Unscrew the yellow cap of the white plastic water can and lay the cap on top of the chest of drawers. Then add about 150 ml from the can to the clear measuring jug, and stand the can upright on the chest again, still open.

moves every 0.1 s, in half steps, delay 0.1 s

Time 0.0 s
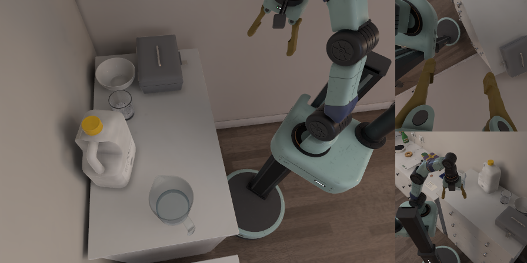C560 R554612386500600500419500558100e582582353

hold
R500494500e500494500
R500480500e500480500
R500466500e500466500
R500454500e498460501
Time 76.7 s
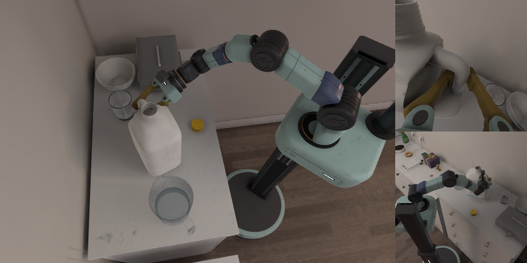C560 R464653356422539451449505586016e548599364

R505526506
R503520503
R506514500498498499500
R509508498500496500500
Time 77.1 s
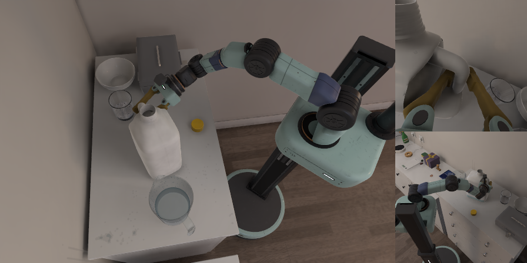C560 R463660357423539450450511586016e546607366

R509504498502496501500
hold
hold
hold
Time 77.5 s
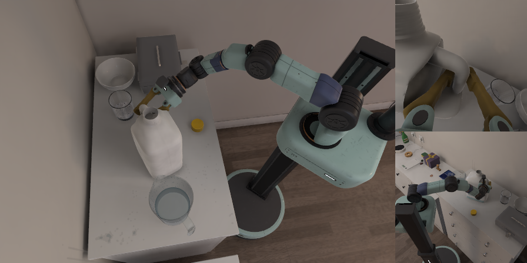C560 R464660356423539449448508585016e545608367

hold
R501496502500502500500
hold
hold
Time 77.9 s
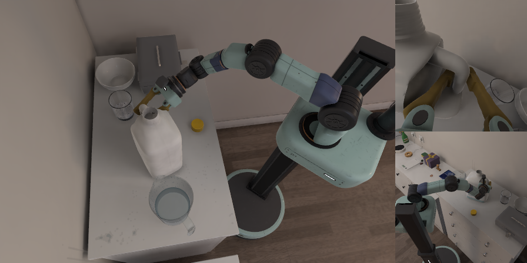C560 R464660357423539450449507585016e546607366

hold
hold
R504494501500502500500
hold
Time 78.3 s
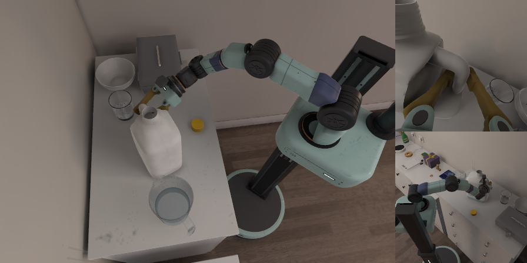C560 R463660357423539450449507585016e546607366

hold
hold
hold
R502500499498498499530
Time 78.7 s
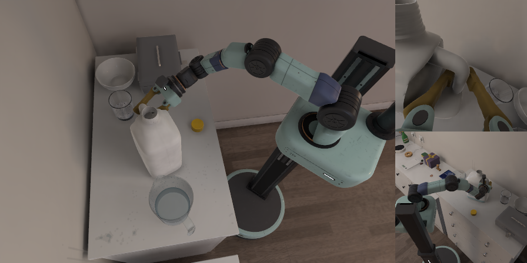C560 R463660357422539451449507586016e546606366

hold
R502498499500500500500
R504498499
hold
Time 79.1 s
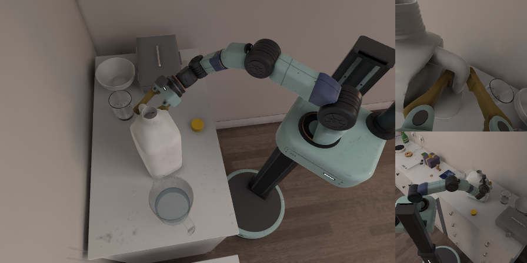C560 R463660357423539450448507585018e546607366

hold
hold
hold
hold
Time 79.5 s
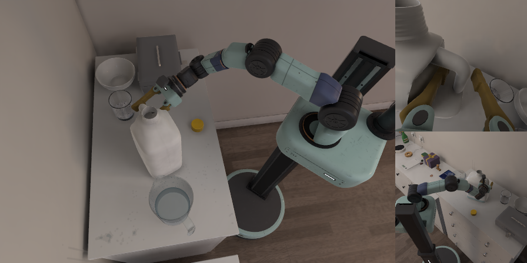C560 R464660357423539450448507585046e546607366

hold
R504500501
R509502505498498499500
R519500512499496498500
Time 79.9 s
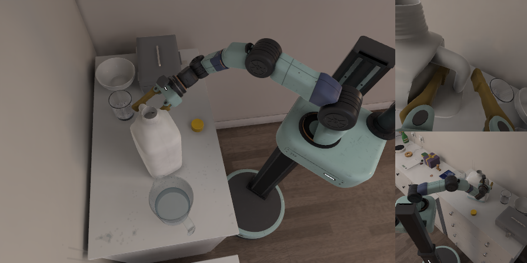C560 R464660357423539450448507585046e546607367

R531490522
R541480529
R549474531
R552472535
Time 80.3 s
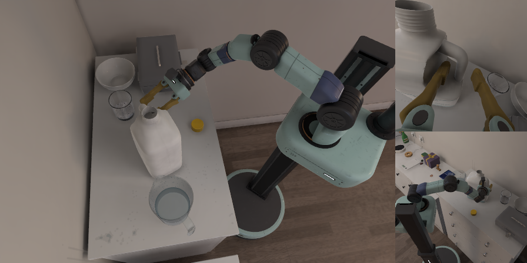C560 R472657362424540449447508585046e549603370

R554472535
R550476534
R545478530
R539480524
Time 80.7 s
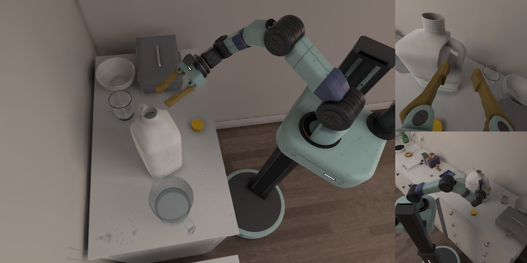C560 R483652370424540449447508585046e556596373

R526486516
R514494510
hold
hold
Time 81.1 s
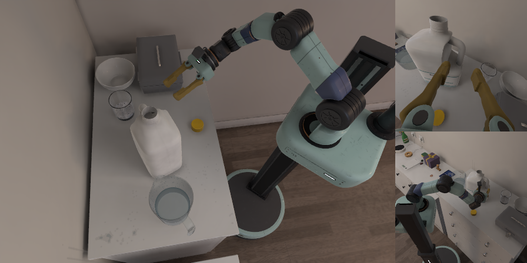C560 R488649373424540449447508585046e559593375

hold
hold
R500498500
hold
